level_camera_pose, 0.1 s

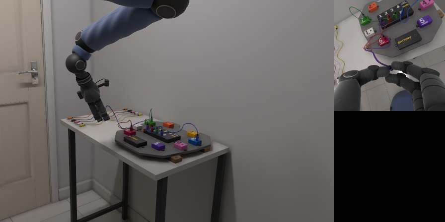R -247 379 1209, 33 88 33, 31 23 -92, 0, tips 0 -11 158, 15 13 161, -15 1 156. Base. Camera 1335, 2 27 96, 100 -6 0
R438595552533588533531523408000t500500500i500500500m500500500 B500500500

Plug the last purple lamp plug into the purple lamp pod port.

R448587551530588537541523412000t500511493i500482490m500496498
